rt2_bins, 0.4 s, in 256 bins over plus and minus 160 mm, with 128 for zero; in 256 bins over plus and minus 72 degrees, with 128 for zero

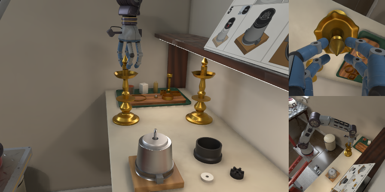R 657 -452 242, 0 0 -100, 92 39 0, 30, tips 18 -23 146, 18 23 146, -18 22 146, -18 -22 147. Base. Camera -249 -338 426, 93 -18 -33, -19 -98 2

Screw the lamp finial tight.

0 136 137 126 128 128 212 194 128 128 128 128 128 128 128 128 128 128 128 128 128 128 128
